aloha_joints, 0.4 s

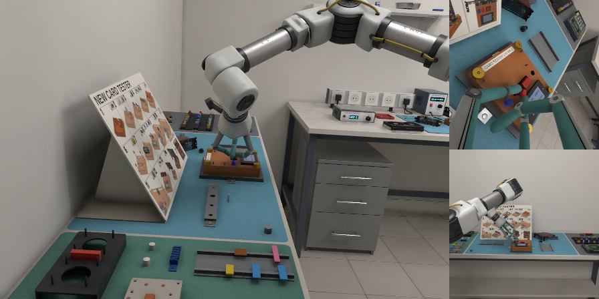R joints 117 29 -131 82 -102 94 13, 629 -361 71, 8 -71 -70, -85 -41 32, 31, tips 0 -12 200, -36 -21 140, -10 7 200. Torso joints 293. Base. Camera 486 633 398, 16 -94 -31, -98 -19 6
[2.050, 0.513, -2.281, 1.427, -1.773, 1.645, 0.234, 0.18, 0.000, -0.012, 0.200, -0.036, -0.021, 0.140, -0.010, 0.007, 0.200, 0.293, 0.000, 0.000, 0.000]

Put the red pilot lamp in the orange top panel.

[2.042, 0.510, -2.279, 1.422, -1.774, 1.643, 0.246, 0.09, 0.000, -0.009, 0.199, -0.036, -0.021, 0.141, -0.007, 0.003, 0.199, 0.293, 0.000, 0.000, 0.000]
